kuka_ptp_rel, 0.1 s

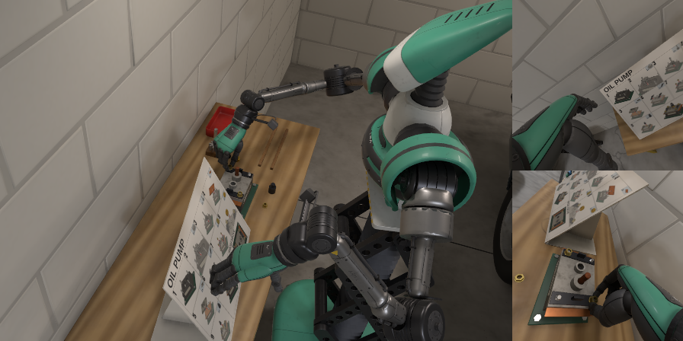R joints 36 48 -47 101 69 -58 -20, 472 -147 87, -1 -1 -100, 57 82 -1, 1, tips 16 34 123, 16 57 124, 7 44 67, -9 41 59, -21 40 54. L joints 2 56 41 118 66 -101 4, 372 465 342, 0 0 -100, -100 0 0, 96, tips 15 12 123, 21 -106 124, 4 -106 125, -13 -107 122, -28 -104 102. Torso joints 371. Base. Camera 390 1023 1132, 0 -74 -67, -99 -9 11

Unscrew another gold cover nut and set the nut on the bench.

R: PTP_REL {A1 2.63, A2 -2.48, A3 -0.73, A4 -5.04, A5 5.29, A6 -5.60, A7 -12.75}
R: GRIP(0.0)
